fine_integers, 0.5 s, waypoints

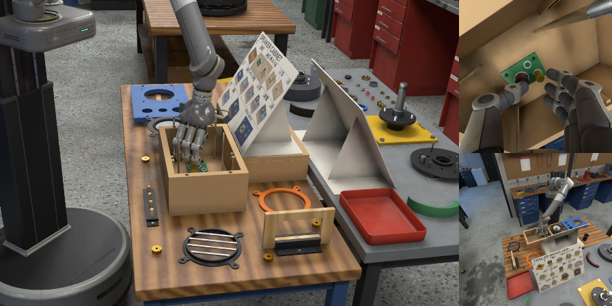R 656 23 878, -1 -21 -98, 19 -96 21, 31, tips 0 -26 174, 30 29 178, 0 29 178, -30 29 178. Base. Camera 1524 -1221 1694, -45 76 -47, 85 53 5
65570,2296,87815,29141,2830,-520,3114,0,-2581,17378,3034,2867,17821,0,2863,17796,-3034,2897,17844,0,0,0

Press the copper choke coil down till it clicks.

65678,1836,87849,28857,2608,-675,5625,0,-5057,18048,3034,2893,17829,0,2873,17790,-3034,2886,17849,12,0,-6
